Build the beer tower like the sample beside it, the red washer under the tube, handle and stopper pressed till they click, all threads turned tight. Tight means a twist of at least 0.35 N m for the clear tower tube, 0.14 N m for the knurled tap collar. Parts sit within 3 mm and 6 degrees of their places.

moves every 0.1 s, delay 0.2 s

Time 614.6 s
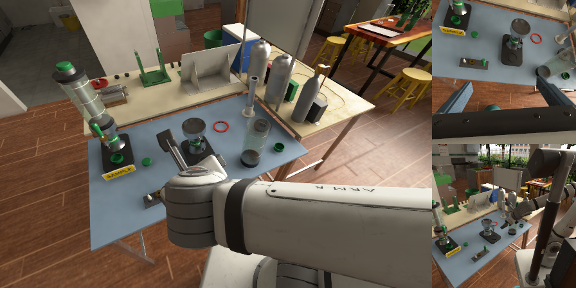C549 R484593309483575564581474552110e579520245

hold
B502500505
B506500519
B512500539
B518501560
R499500500 B522501576
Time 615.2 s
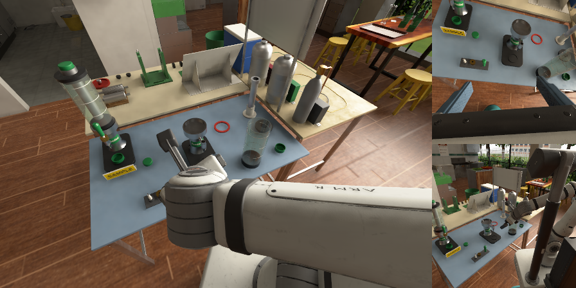C549 R484593309483575564581474552110e579520245

B523500585
B522500588
B519500584
B513500571
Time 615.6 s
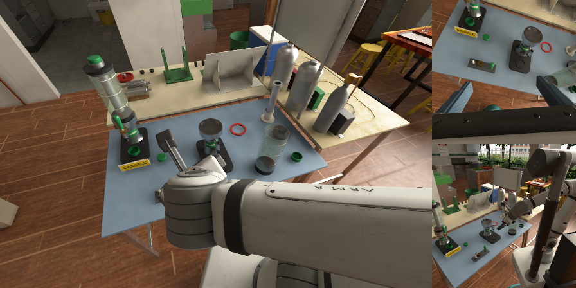C549 R484593309483575564581474552110e578520245

B506500552
hold
R500500500
hold
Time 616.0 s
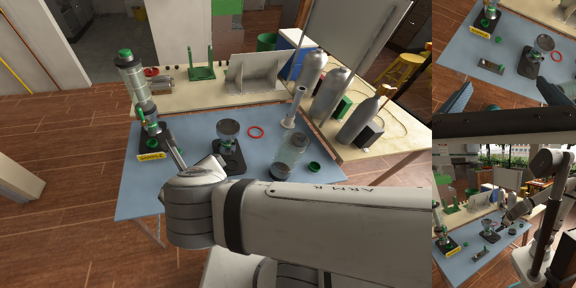C549 R484593309483575564581474552110e578520245

hold
hold
hold
R501500501
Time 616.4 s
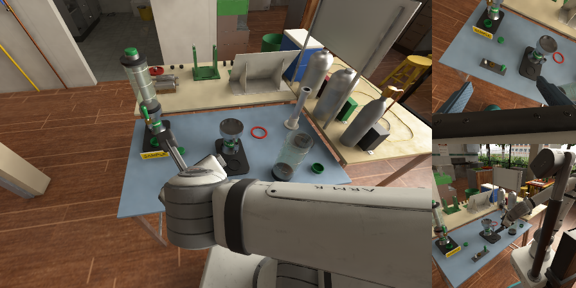C549 R484593309483575564581474552110e579520245

hold
R500500500
hold
R501500502500501500460 B500500500
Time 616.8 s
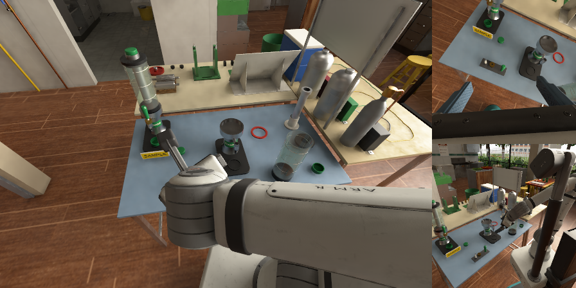C549 R484593309483575564581474552110e579520245

R505502507501503501460
R510504516501506502460
R517508529502510503460
R523511539503514504460
R527514545504516504460
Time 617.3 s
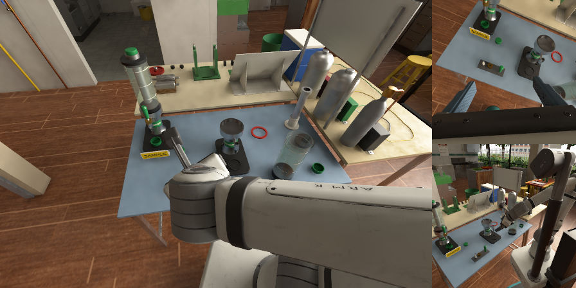C549 R487594314485574565585475547089e576519242

R529515547503516505500
R529516547503516505500
R529516547503515505500
R528517547503513505500
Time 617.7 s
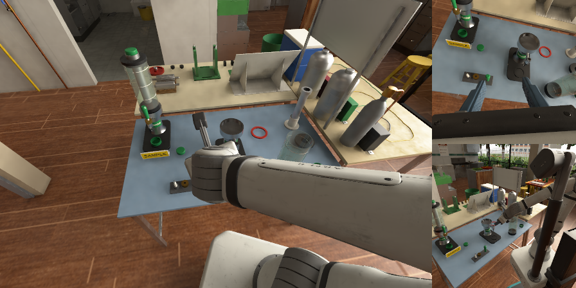C549 R498600332496571570594480526053e564516239

R528518547502512506500
R528518547502512506500
R528519547502511505500
R527520546501509504500
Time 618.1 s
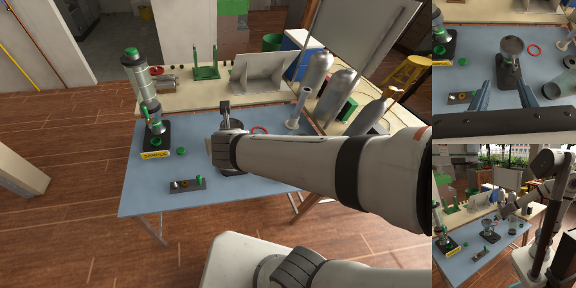C549 R508606350503569572599486510044e552514245

R527520546501509504500
R527521546501508504500
R526522545501508504500
R526523545501507503500
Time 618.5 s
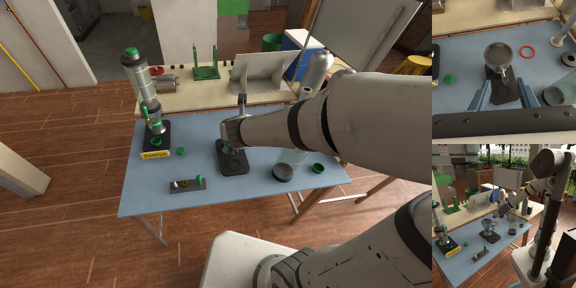C549 R521616371509569572600494494044e540514267

R526523545501507503500
R526524545501506502500
R525525544501506502500
R524527544501506501500
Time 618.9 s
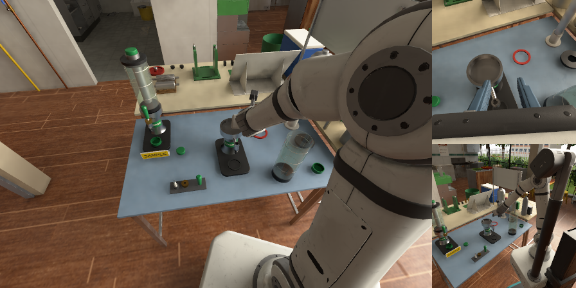C549 R532626390513569571599498484044e538519288

R524528543500505501500
R524529543500505500500
R524530542501505500500
R523532541501504500500
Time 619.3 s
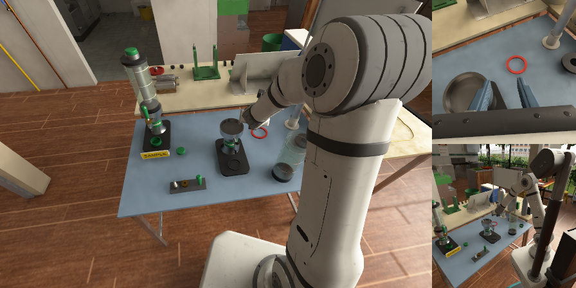C549 R543637408517570570597500476044e540528308

R522534540501503500500
R522535538501503499500
R520538536500503499500
R519541534500503500500
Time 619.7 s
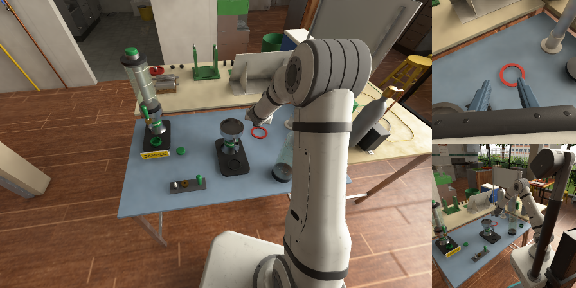C549 R552651425521569569596500471044e542542326

R516544531501503500500
R514547526501502500500
R510546520
R506542513
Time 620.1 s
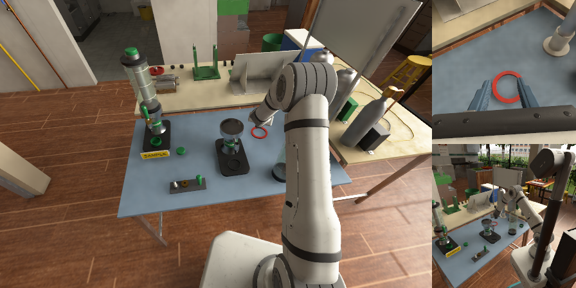C549 R559667437524570568594500467044e545554337

R502534507501501500500
R500523503
R500513501
R500505501
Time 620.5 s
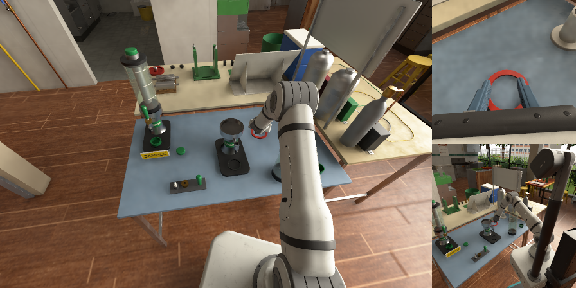C549 R563685443525569568594500465044e547571347

hold
hold
hold
R502502499
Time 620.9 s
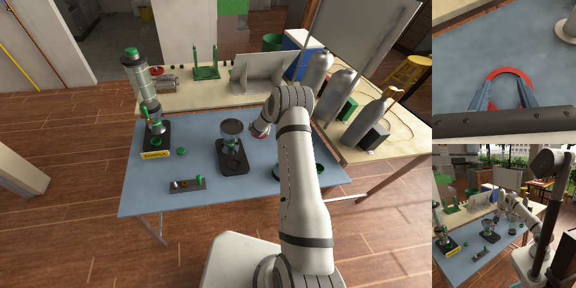C549 R563688443525569568594500465044e547573347

R503505500
R503508500
R501509500
R501508500
R500507500500500500525
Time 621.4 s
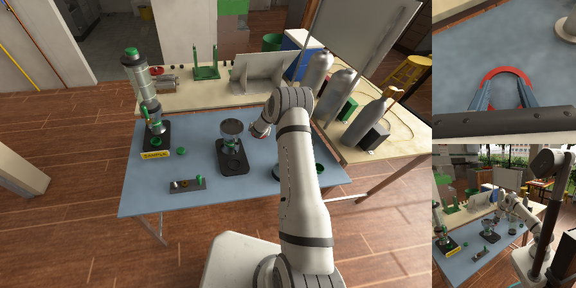C549 R564690443525569568594500465044e547575348

R500504500
hold
R500500500
hold
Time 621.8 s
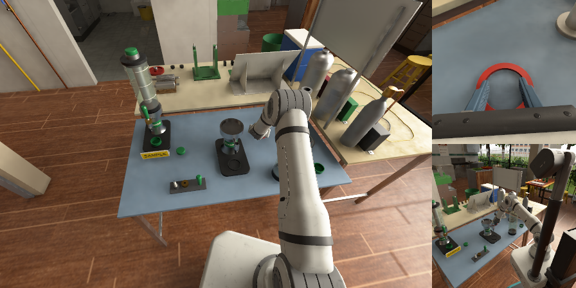C549 R564693443525569568594500465056e547577349

hold
hold
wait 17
R500494500
R500486500
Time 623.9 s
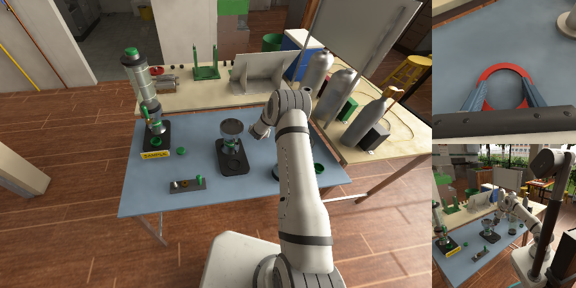C549 R564693443525569568594500465060e547577349

R498472499
R496462496500499500500
R492453493
R489450490500498500500
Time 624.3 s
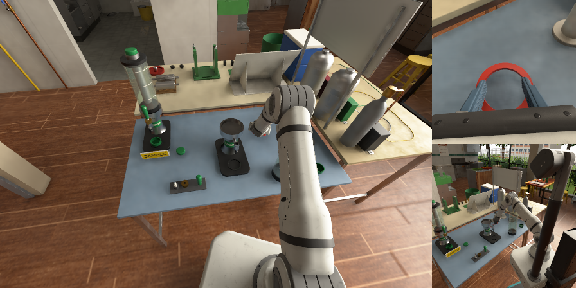C549 R563683442525569568594500466060e547569345

R485450488500498500500
R482452485500498500500
R479454482
R477457480499501500500
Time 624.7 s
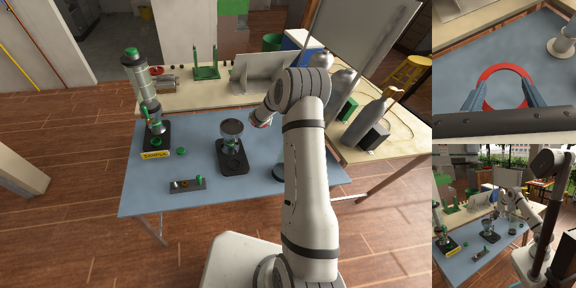C549 R558665438523569569595500468060e545556338

R474461477499503500500
R471466474500505500500
R468473470500506499500
R465481468500507499500
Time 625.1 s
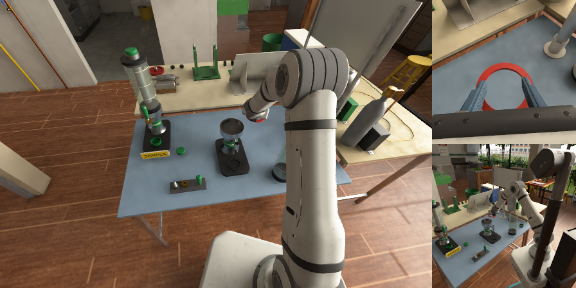C549 R546646428525569568594500465060e538539323

R463492467499506500500
R463501468500504500500
R469509472
R475513479
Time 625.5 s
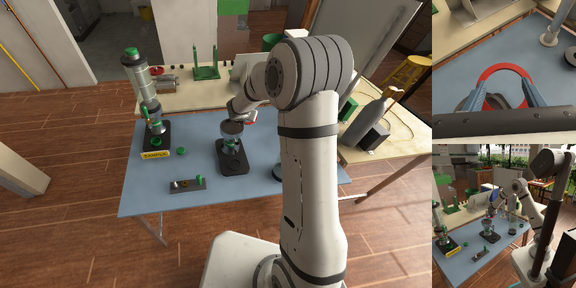C549 R532641414531569566591500458060e530533314

R485512487
R491510493
R497505497
hold
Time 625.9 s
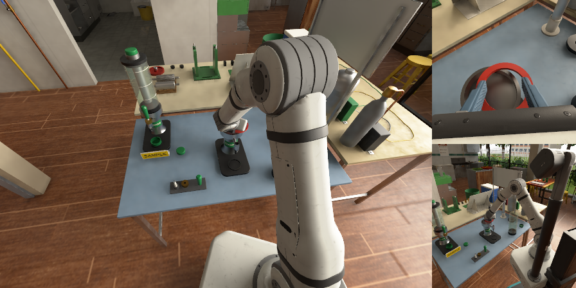C549 R524646408531569566590500457060e525534313

hold
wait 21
R498500501
R496500502501500499500
R494500503502500499500
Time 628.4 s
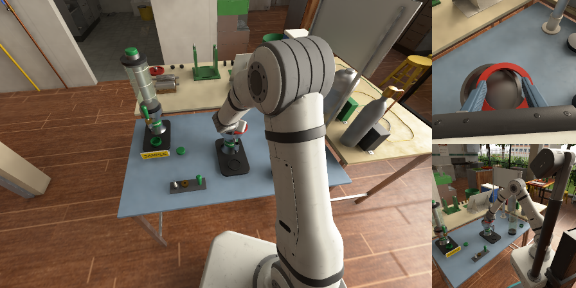C549 R524646408531569566590500457060e525534313

R494500503503500499500
R495500503503500499500
R496500502502500499500
R495501502502500499500
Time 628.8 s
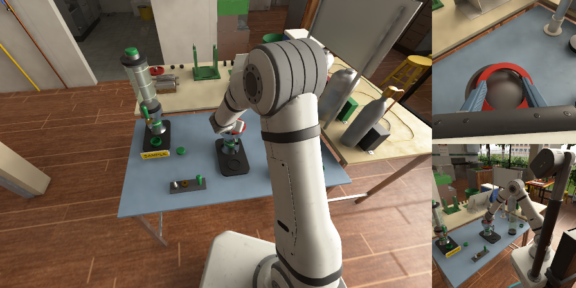C549 R521646409532566568590500457060e523535315

R495501503502500499500
R495501503502500499500
R495500503502500499500
R496501502
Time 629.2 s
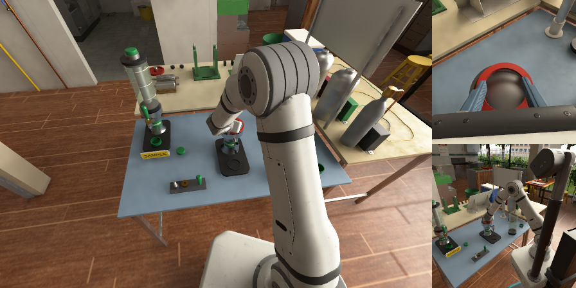C549 R519647410533564570590500457060e521536316

R497503501
R499504500
R499504499499500501500
R500505499497500502500
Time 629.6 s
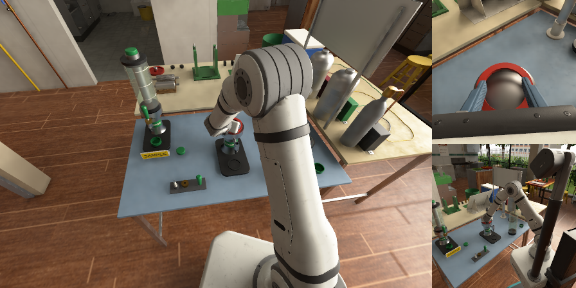C549 R518648411533563570590500457060e520538317

R500505500495500502500
R500505500495500502500
R500505500496500502500
R500505500
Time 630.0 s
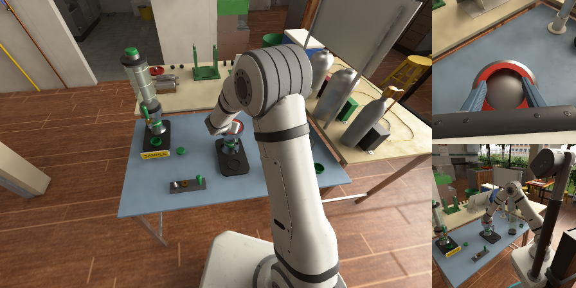C549 R518650411532567567590500457060e520538317

R500504500
R500504500
R500504500
R501503500
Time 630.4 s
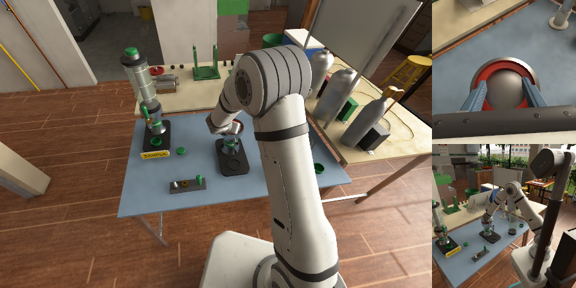C549 R518652411531569565590500457060e521539318

R500501500
hold
hold
hold
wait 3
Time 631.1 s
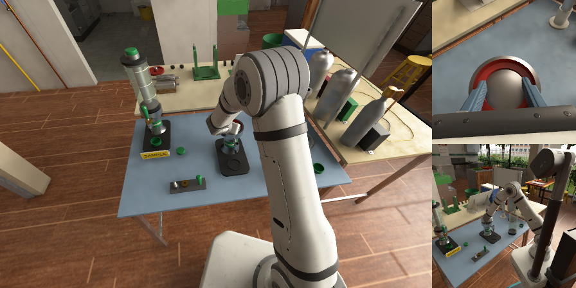C549 R518653411531569565590500457060e520539319

hold
R500500500500500500487
R500499500
hold
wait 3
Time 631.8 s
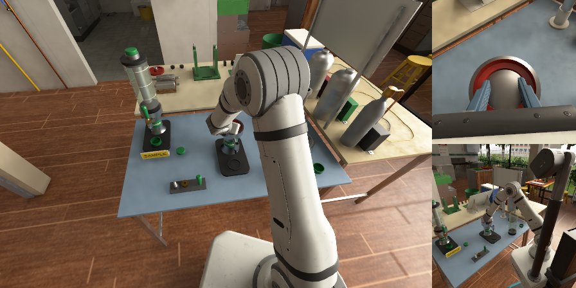C549 R518653411531569565590500457047e520539319

hold
R498495496500499500500
R495490490500499500489
R491481481500498500500
R486475474500496500500
R479476468499495500500
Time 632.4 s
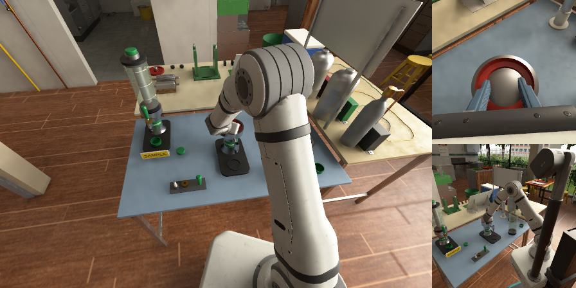C549 R516649407530569566591500459041e521536314

R472482464499494500500
R465493464499492500500
R461502464499491500500
R459510466499491500500
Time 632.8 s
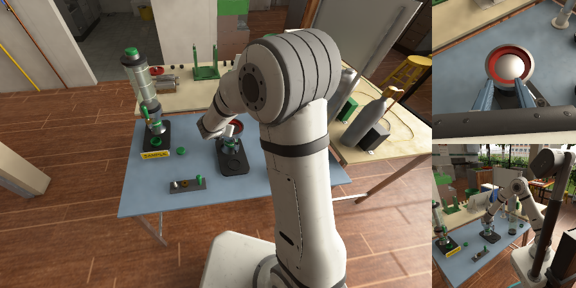C549 R505641393523569568595500468036e519528302

R458514467499491501500
R458518469498490501500
R458520469498490501500
R458522470498491500500
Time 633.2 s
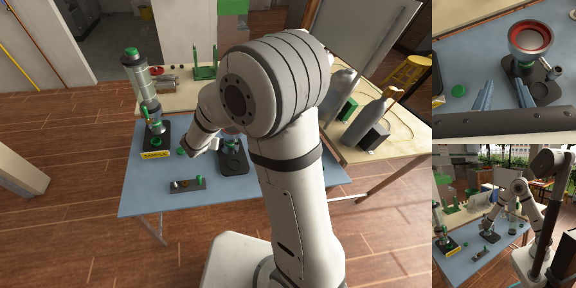C549 R488646379514571570598500481036e512528297

R458522471498491500500
R459523472499491500500
R460524472499490501500
R461526472499490501500
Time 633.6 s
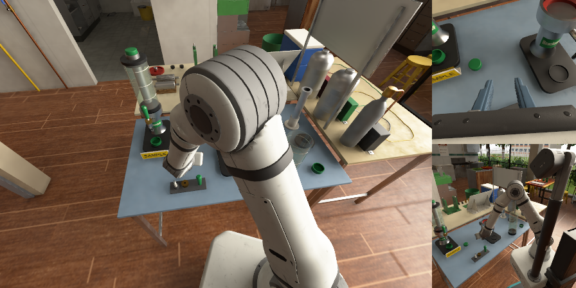C549 R470656366505572569600499493036e501532295

R463527474499491500500
R469526479499493500500
R476524484499494500500
R486518491
